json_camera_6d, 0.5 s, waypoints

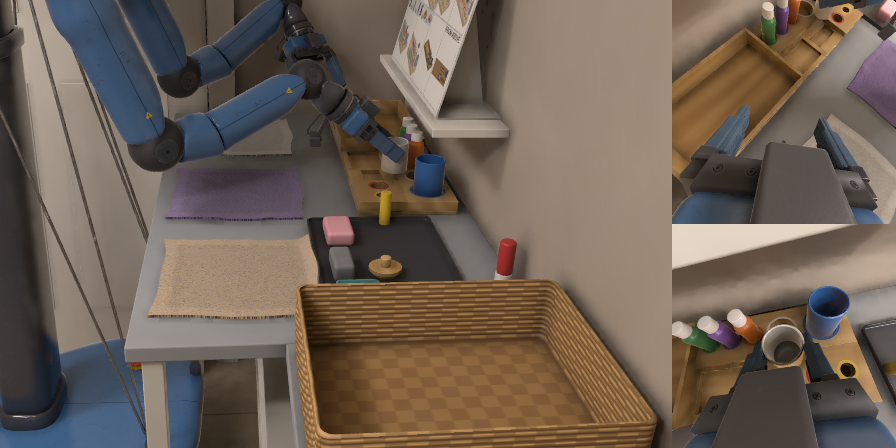R 115 -150 1605, 76 56 34, 10 42 -90, 51. L -31 -318 1865, 38 91 -16, -79 23 -57, 94. Base. Camera 624, 4 -91 -42
{"right": {"position": [0.115, -0.150, 1.605], "rotation": [0.644, -0.718, -0.265, 0.095, 0.419, -0.903], "gripper": 0.051}, "left": {"position": [-0.031, -0.318, 1.865], "rotation": [0.481, -0.340, -0.808, -0.789, 0.234, -0.568], "gripper": 0.094}, "base": [0.000, 0.000, 0.000]}

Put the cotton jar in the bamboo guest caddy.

{"right": {"position": [0.167, -0.142, 1.619], "rotation": [0.644, -0.716, -0.269, 0.103, 0.429, -0.897], "gripper": 0.047}, "left": {"position": [-0.031, -0.318, 1.864], "rotation": [0.481, -0.340, -0.808, -0.789, 0.233, -0.568], "gripper": 0.094}, "base": [0.000, 0.000, 0.000]}
